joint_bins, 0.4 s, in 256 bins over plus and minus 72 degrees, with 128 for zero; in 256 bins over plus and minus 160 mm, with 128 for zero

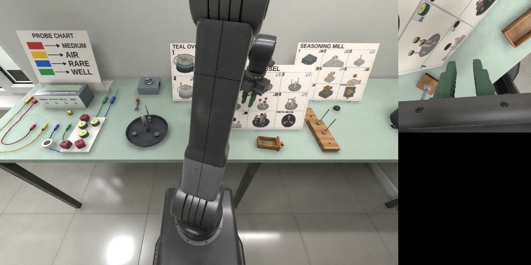R joints 19 26 89 0 66 26, 467 -204 1038, 0 1 -100, -70 -71 0, 23. Torso joints 469. Base. Head 0 50. Camera -92 -1 1506, 64 0 -77, 0 -100 0

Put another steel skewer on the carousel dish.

148 137 114 128 133 108 53 128 128 128 128 128 128
